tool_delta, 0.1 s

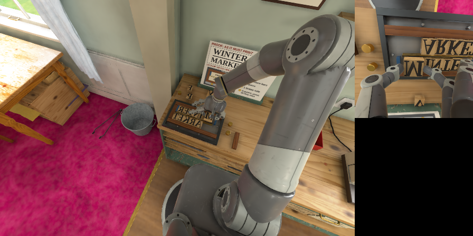R 194 787 469, -5 100 3, -93 -6 37, 48, tips 0 -37 176, 30 116 165, 0 34 178, -30 115 164. Base. Camera 878, 0 87 50, 100 0 0

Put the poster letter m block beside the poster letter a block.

R538479506500501500485t500502500i500503497m500497500r500500500
